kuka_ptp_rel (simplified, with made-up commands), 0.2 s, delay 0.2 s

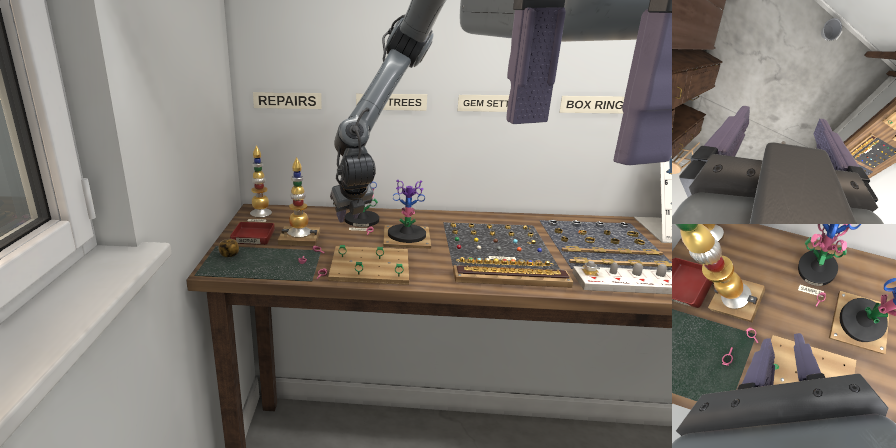R joints -16 58 -39 98 -39 -76 -9, 170 -501 114, -6 -62 -78, -99 -8 14, 30. L joints 16 123 -14 133 -70 25 129, 291 448 562, 0 0 -100, 0 -100 0, 94. Torso joints 757. Base. Camera 514 715 628, -23 -89 -39, -97 25 -1

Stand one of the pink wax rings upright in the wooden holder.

R: PTP_REL {A1 9.27, A2 -6.66, A3 -4.25, A4 -12.93, A5 4.71, A6 -1.35, A7 -1.09}
